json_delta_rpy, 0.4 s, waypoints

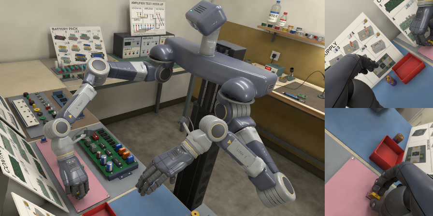R 586 9 32, 0 -2 -100, -7 100 -2, 12, tips 15 33 124, 23 61 125, 6 60 125, -10 40 66, -22 39 60. L 440 236 191, 19 -4 -98, -96 20 -20, 96, tips 15 12 123, 21 -106 124, 4 -106 125, -13 -107 122, -28 -104 102. Base. Camera 832 599 741, -62 -62 -48, -75 64 14

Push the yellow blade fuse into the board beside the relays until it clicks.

{"right": {"position": {"x": -0.1, "y": -0.1, "z": -0.1}, "grip": 0.02, "thumb": {"thumb_x": 0.1, "thumb_y": 6.7, "thumb_z": 0.1}, "index": {"index_x": 0.0, "index_y": -4.0, "index_z": 0.0}, "middle": {"middle_x": 0.0, "middle_y": -5.0, "middle_z": 0.0}, "ring": {"ring_x": 0.3, "ring_y": 0.2, "ring_z": -0.4}, "little": {"little_x": 0.2, "little_y": 0.0, "little_z": 0.1}}, "left": {"position": {"x": 0.0, "y": 0.1, "z": -0.1}, "rotation": {"roll": 0.1, "pitch": 0.0, "yaw": 0.0}}, "base": {"forward": 0.0, "left": -0.1, "turn_left": 0.0}}
